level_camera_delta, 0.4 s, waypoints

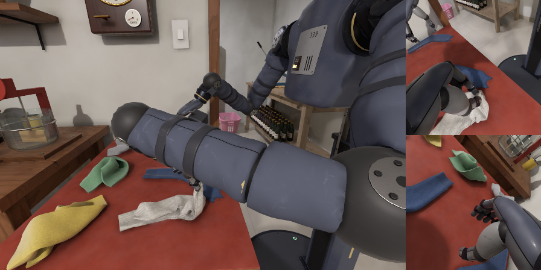R -66 252 717, 0 100 1, -98 0 -20, 66, tips 15 6 124, 21 87 125, 4 87 125, -12 88 121, -27 88 110. L -20 268 382, 30 95 -6, -20 0 -98, 0, tips 15 -38 124, 16 -54 125, 7 -45 62, -10 -43 56, -22 -42 51. Base. Camera 1161, -1 35 94, 100 3 0

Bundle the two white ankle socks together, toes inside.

R500500500500500500501t500500500i500500500m500500500r500500500l499501500 L463525506494498471500t501488496i502512495m500501501r500500500l500500500
